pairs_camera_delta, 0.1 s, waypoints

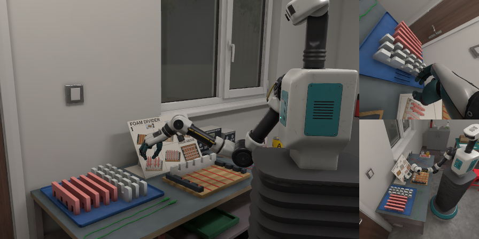R -139 173 1369, -25 85 47, -93 -7 -37, 23, tips 14 28 124, 24 66 125, 6 66 125, -10 40 67, -21 39 59. Base. Camera 568, 1 -98 -19

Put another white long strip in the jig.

position x=-74 y=+24 z=-28 rotation rx=-1.3 ry=-18.0 rz=-2.8 grip=+1 thumb thumb_x=-1 thumb_y=+0 thumb_z=-1 index index_x=+0 index_y=+0 index_z=+0 ring ring_x=+0 ring_y=+0 ring_z=+0 little little_x=+0 little_y=+0 little_z=+0 | base forward=+0 left=+0 turn_left=+0.0
